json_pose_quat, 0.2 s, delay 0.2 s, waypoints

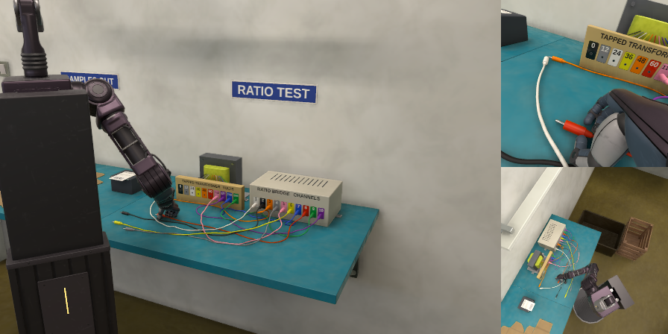R 264 -388 -2, 36 26 -90, 58 -81 0, 9, tips 14 24 89, 15 55 91, 6 36 62, -8 34 55, -18 33 50. Base. Camera -1385 -18 724, 87 -40 -30, -42 -91 0
{"arm": {"position": [0.264, -0.388, -0.002], "rotation": [0.068, -0.927, -0.298, -0.217], "gripper": 0.009, "thumb": [0.014, 0.024, 0.089], "index": [0.015, 0.055, 0.091], "middle": [0.006, 0.036, 0.062], "ring": [-0.008, 0.034, 0.055], "little": [-0.018, 0.033, 0.050]}, "base": [0.000, 0.000, 0.000]}

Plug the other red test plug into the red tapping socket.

{"arm": {"position": [0.264, -0.387, -0.005], "rotation": [0.069, -0.927, -0.300, -0.216], "gripper": 0.005, "thumb": [0.015, 0.028, 0.090], "index": [0.016, 0.051, 0.092], "little": [-0.017, 0.033, 0.049]}}
